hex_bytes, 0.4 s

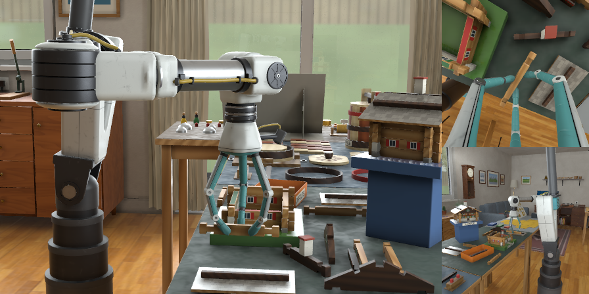R 39 363 1274, 1 100 -1, -15 -1 -99, 27, tips 0 -8 200, 22 13 199, -22 13 199. Base. Camera 425, 0 16 99, 100 -1 0

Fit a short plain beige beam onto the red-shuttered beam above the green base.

8C04276848027EB78DEF1800800800800800800800800800800800800
